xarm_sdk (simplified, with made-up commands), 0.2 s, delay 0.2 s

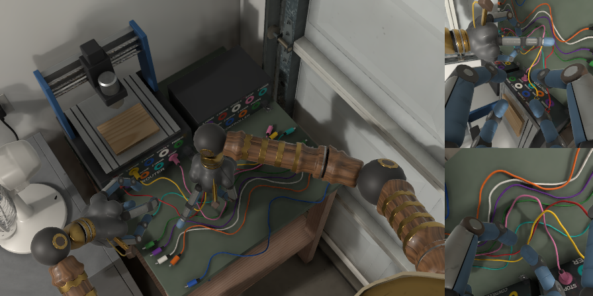R 738 -172 900, 0 0 -100, 97 23 0, 14, tips 0 -17 163, 145 0 159, 0 17 162, -146 0 157. L 758 38 1050, 17 -79 -58, -79 24 -57, 62, tips 0 41 179, 40 0 178, 0 -41 179, -40 0 179. Base. Camera 158 167 2301, 42 -27 -87, -58 -81 -3
right.set_servo_cartesian([737.9, -171.9, 899.8, -179.8, -0.3, 103.5])
right.set_gripper_position(62)
right.move_thumb(0.0, -16.7, 162.7)
right.move_index(144.5, -0.4, 158.9)
right.move_middle(0.1, 17.1, 162.5)
right.move_ring(-146.1, -0.2, 157.2)
left.set_servo_cartesian([758.1, 38.0, 1050.2, -135.7, -35.7, -136.7])
left.set_gripper_position(268)
left.move_thumb(0.0, 40.6, 178.8)
left.move_index(40.5, -0.2, 178.4)
left.move_middle(0.0, -40.6, 178.7)
left.move_ring(-40.3, -0.1, 178.5)
base.move(0.0, 0.0, 0.0)

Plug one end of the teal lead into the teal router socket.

right.set_servo_cartesian([748.5, -181.8, 900.1, -179.9, -0.4, 115.5])
right.set_gripper_position(65)
right.move_thumb(0.0, -16.0, 162.9)
right.move_index(148.7, -0.5, 154.7)
right.move_middle(0.1, 17.2, 162.4)
left.set_servo_cartesian([757.9, 37.8, 1050.3, -135.7, -35.7, -136.7])
left.set_gripper_position(269)
left.move_thumb(0.0, 40.3, 179.1)
left.move_middle(0.0, -40.7, 178.6)
left.move_ring(-40.4, -0.1, 178.5)
base.move(0.0, 0.1, 0.0)
